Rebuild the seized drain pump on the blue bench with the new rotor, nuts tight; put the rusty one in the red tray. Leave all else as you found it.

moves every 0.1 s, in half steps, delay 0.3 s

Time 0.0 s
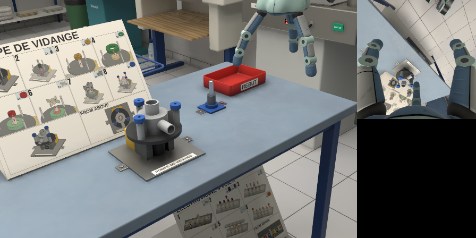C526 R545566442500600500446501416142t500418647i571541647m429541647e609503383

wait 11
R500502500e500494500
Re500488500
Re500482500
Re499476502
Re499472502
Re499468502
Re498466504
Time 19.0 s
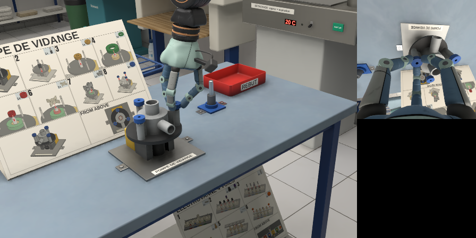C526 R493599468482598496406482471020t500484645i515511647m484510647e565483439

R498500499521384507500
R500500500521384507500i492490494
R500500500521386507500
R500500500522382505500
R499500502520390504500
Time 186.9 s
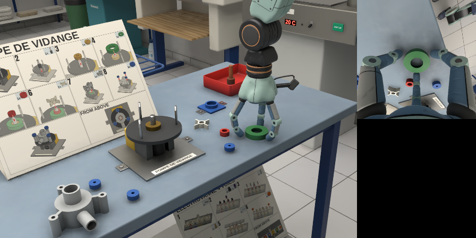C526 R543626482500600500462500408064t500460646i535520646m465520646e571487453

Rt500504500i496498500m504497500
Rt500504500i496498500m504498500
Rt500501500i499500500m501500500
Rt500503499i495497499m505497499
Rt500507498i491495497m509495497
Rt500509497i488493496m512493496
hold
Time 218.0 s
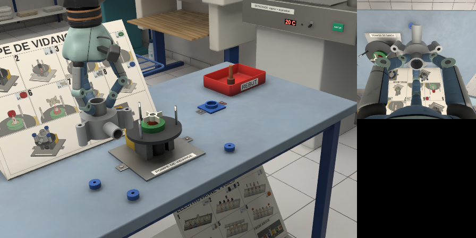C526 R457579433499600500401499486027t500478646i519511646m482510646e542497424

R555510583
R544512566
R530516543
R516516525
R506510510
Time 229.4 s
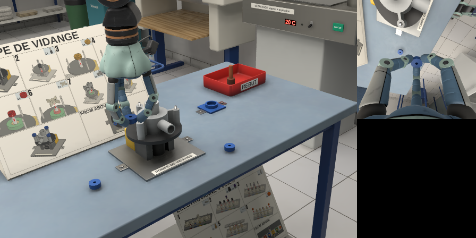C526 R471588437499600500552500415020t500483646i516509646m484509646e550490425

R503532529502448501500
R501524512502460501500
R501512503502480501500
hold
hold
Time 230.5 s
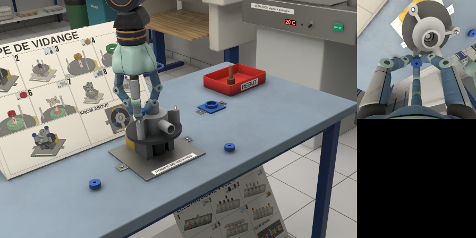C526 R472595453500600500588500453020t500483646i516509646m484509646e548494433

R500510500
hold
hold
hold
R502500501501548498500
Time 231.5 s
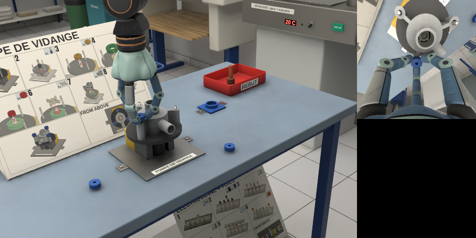C526 R472598454500600501567501426020t500483646i516509646m484510646e547495434

R501500498515616506500
R500500500511616508500
R502500501510616512500
R502500501509616514500
R500498500509618514500
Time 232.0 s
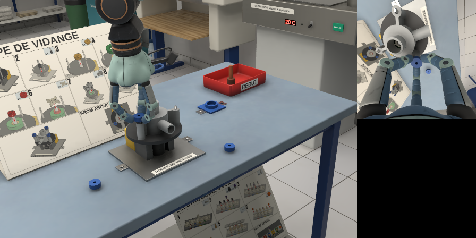C526 R472598453505599511467512407020t500483647i516509646m484509646e545496431

R500498500507616513500
R500498500507614513500
R500498500508616515500i490496496
R500498500508614515500
R499498502509614514500
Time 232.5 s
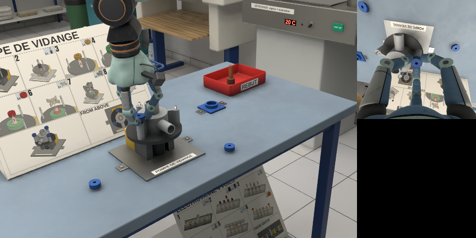C526 R472598453507599513401508487020t500483647i516508646m484510646e545497430

R499498502509614514500
R499498502508614515500
R499498502508616515500
R499498502510618515500i489497495m510491493
R499498502510616515500
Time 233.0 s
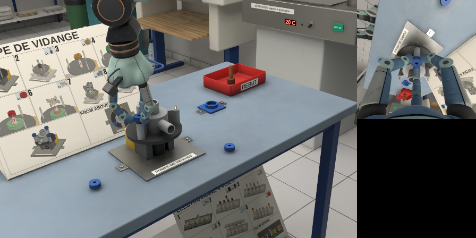C526 R472598453507599513442494581020t500483647i516509646m484510647e544497430

R499498502508612515500
R501498503508614515500
R501498503509616514500
R501498503509614514500
R501498503509610514500
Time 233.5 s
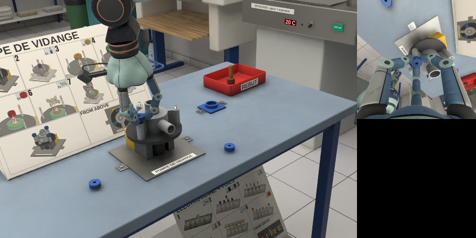C526 R472598453507599513544485589020t500483646i516510646m483509646e544497430

R501498503506570510500i490495495m511493494
hold
hold
hold
Rt500504498i495498498m506497498
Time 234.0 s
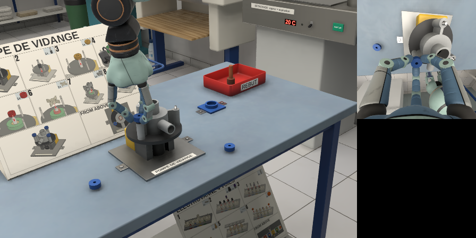C526 R472598453507599513598491515020t500483646i515510646m483508646e544497430

R503498499t500499500i499500500m500499500
R503498499501496498500t500498500i502501500m498501500
R500498500499486497500t500497500i503502500m497502500
R500496500497446492500
R500492500493406487500
R501494498492388485500m501500500
R500498500492382485500
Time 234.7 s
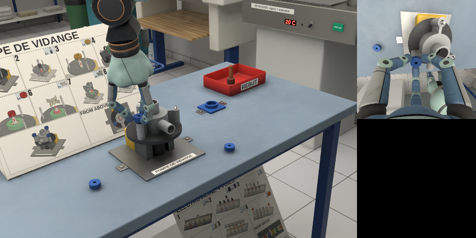C526 R472598453507599513598491518024t500480647i517510646m481509646e544497430

R500500500492380485500t500498500m501500500
R500500500491382484500
R500500500491384484500
R500500500492384485500i501500500
R500500500492382485500m499501500
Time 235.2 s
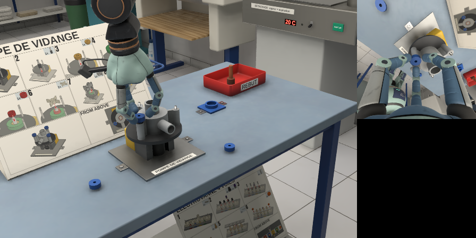C526 R472597453507599514536484592028t500478647i519512647m481510646e545496430

R500500500492384485500
R500500500492384485500
R500500500492384485500
R500500500491382484500
R500500500491382482500
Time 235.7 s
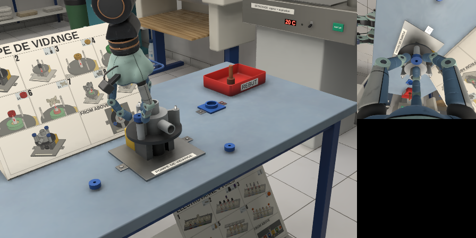C526 R472597453507599514432494573029t500477647i520512647m480511646e545496430

R500500500492384485500
R500500500492382485500
R500500500492382485500
R500500500492382485500
R500500500492382485500
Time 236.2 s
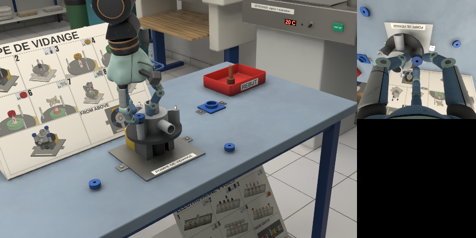C526 R472597453507599513404510473030t500477647i520512647m480511646e545496430

R500500500492382485500
R500500500493382483500
R500500500493384483500
R500502500492384485500
R500504500492382485500
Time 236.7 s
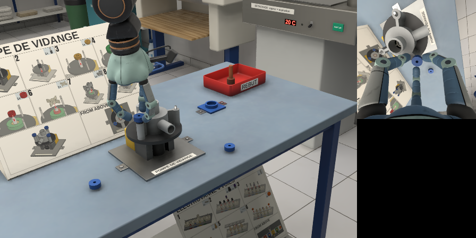C526 R472597453506599513483514403030t500477647i520512647m480511646e545496430

R500506500492384485500
R500506500492392485500
R500504500494430490500
R500500500497476496500
R500500500500496500500
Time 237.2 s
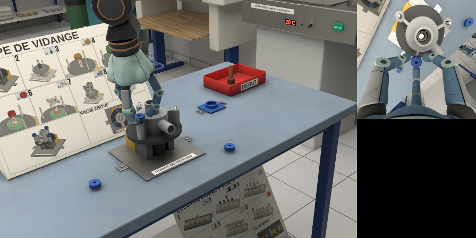C526 R472598453507599514580503440030t500477647i520512647m480511646e544497430

hold
Rt500506500i496497500m504498501
hold
R500500500499502502500t500506500i496497500m504498500
R500500500501506503500t500500499i495498500m501500500
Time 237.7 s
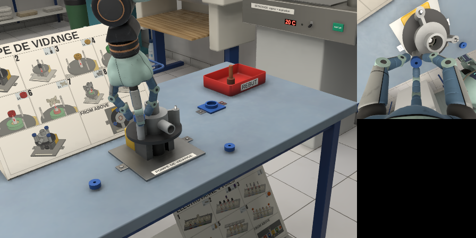C526 R472598453507599514595497467030t500477647i520512647m480511646e544497430

R500500500501514503500t500503499i498499499m503498499
R500500500503552506500t500506497i495497497m507496497
R500500500507594513500t500510496i491495495m511493495
R500500500509614514500i491496496m509494495
R500500500508616515500i490496496m509493495
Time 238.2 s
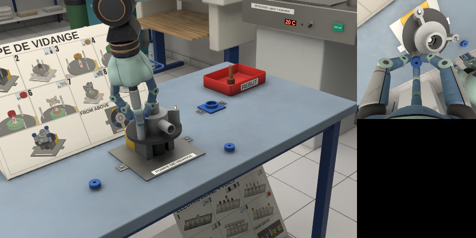C526 R472598453506599513593499462023t500480647i516509647m482510647e545497430

R500500500509616516500t500509496i489496495m510492495
R500500500509616516500t500510496i488496495m510491495
R500500500509616516500
R500500500509618516500i488497495
R499500502508618515500m510490494
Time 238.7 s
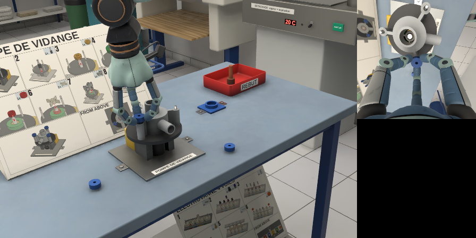C526 R472598453507599514518513403020t500482647i516507646m484510646e544497430

R499500502508616515500
R499500502509616516500
R499500502511618517500
R499500502509618516500
R498500504509616516500
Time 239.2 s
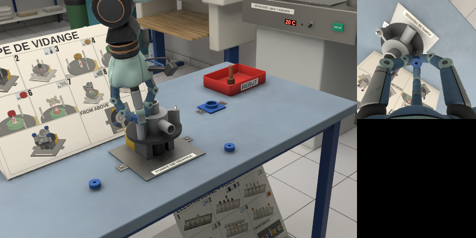C526 R472598453508599514421514441020t500482647i515507646m484510647e544497430

R500500504509616516500i490498496
R501500503511618517500
R501500503511618517500
R501500503509616516500
R500500504509616516500
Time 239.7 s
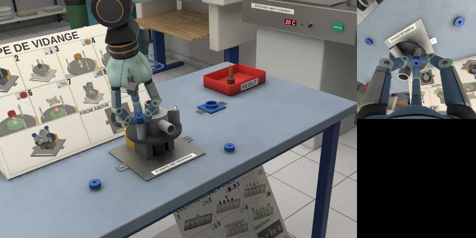C526 R472598453508599514410501544019t500482647i515508645m483509647e544497430

R500502504511618517500
R501502503511618517500
R503500504511616517500
R503502504511616517500
R503502504511618517500i489495495
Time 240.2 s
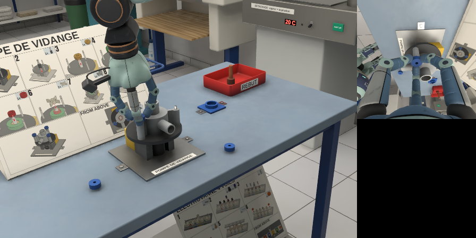C526 R472598453508599515499485599020t500482647i515509646m483508647e544497430

R503502504511618517500
R503502504509610516500m511494494
R504502502506568510500
R504502502503524504500
hold
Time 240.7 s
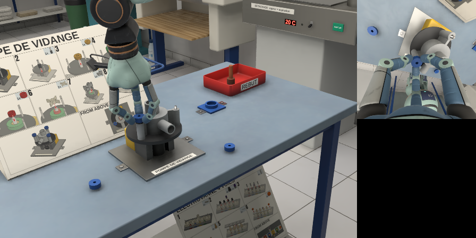C526 R472598453508598515589486544020t500483646i515509646m483508647e544497430

hold
R500500500500500500500
Ri488494494m511495495
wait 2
Rt500507497i489495495m509496496
R502500501t500503499i496498498m504498499
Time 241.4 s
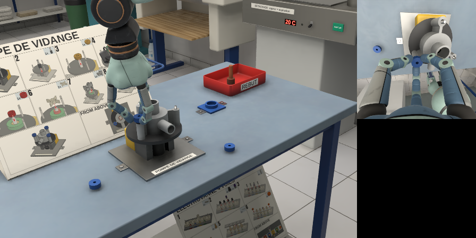C526 R472598453507599515599491514020t500483646i516509647m484508646e544497430

R504500502501500498500t500499500i501500500m499500500
Rt500497500i502501500m498501500
R502502501t500496500i504502500m497502500
Ri503502500
hold
Ri501501500m500501500
Ri501501500
R500500500500496500500i501501500
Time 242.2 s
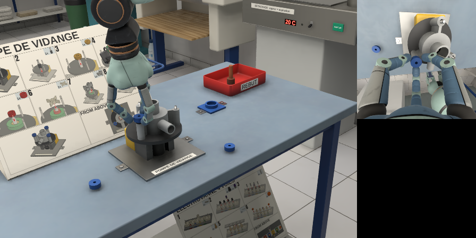C526 R472598453508598516598490514027t500478647i519511647m481510646e544497430

R500498500499490497500
R500494500497456494500i501501500
R499492502493414487500
R500494500491390482500
R500498500490384481500i499500500
R500500500490384481500m499500500
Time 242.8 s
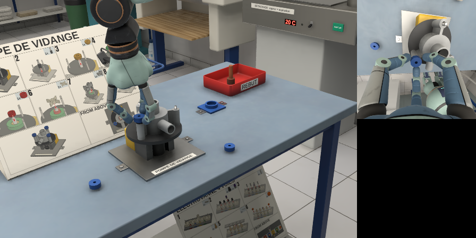C526 R472598453508598516595488529029t500478647i520512647m481511646e544497430

R500500500491384482500
R500500500491382482500t500499500
R500500500490384481500m500501500
R500500500490382481500
R499500502490382481500
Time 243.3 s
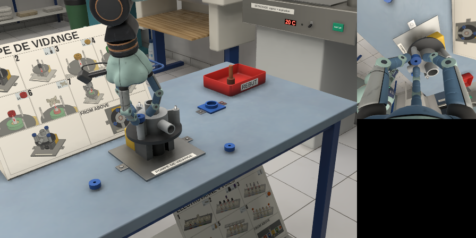C526 R472597453508598516518483597029t500478647i520512647m480511646e544497429

R500500500490384481500
R500500500490382481500
R500500500490384481500
R500500500491382482500
R500502500491382482500
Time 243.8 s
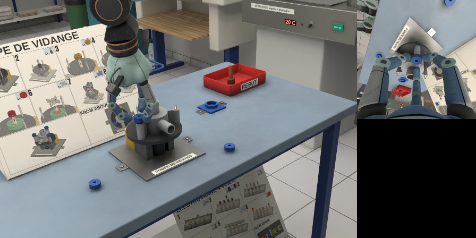C526 R472597453509598516420497560030t500477647i520512647m480512646e544497430

R500500500490382481500
R500500500490384481500
R500500500490384481500
R500500500491384482500
R500500500491384482500
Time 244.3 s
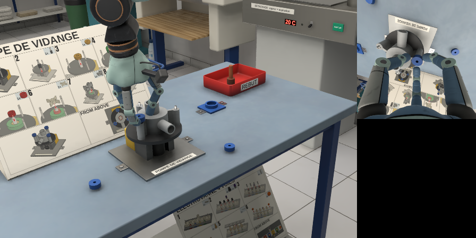C526 R472597453508598516412515456030t500477647i520512647m480512646e544497430

R500500500491384482500
R500500500490382481500
R500502500490384481500
R500504500491384482500
R500504500491384484500
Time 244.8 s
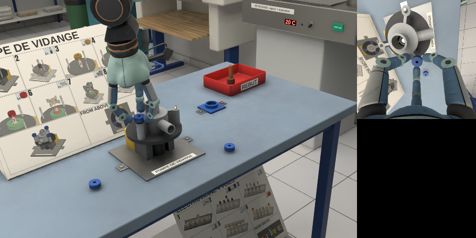C526 R472597453508598516502516401030t500477647i520512647m480512646e544497429

R500506500489384483500
R500504500493424487500
R500502500498470495500
hold
hold
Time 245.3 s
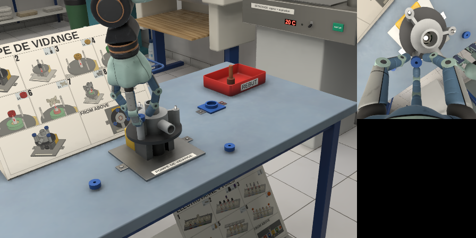C526 R472598453508598515590500457030t500477647i520512647m480512646e544497430

Rt500504500i497498500m503498500
R500500500500502500500t500506500i496497500m504497500
R500500500502504501500t500506500i495497500
R500500500501514503500t500506500i495497500m504497500
R500500500504554509500t500501500i498498500m499500500
R500500500508594515500t500505498i495497498m504497498
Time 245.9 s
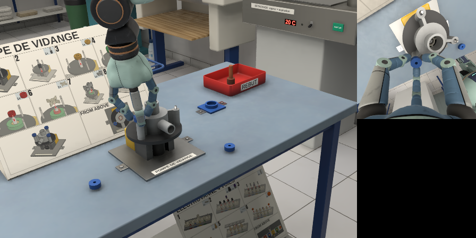C526 R472598453508598516595497469025t500480647i518511647m482511647e544497430

R500500500509610516500t500508496i491495495m509494495
R500500500510616519500t500511495i488494493m512491494
R500500500510618519500t500510495
R499500502510616519500m510491494
R499500502510616519500i490495495m509491495
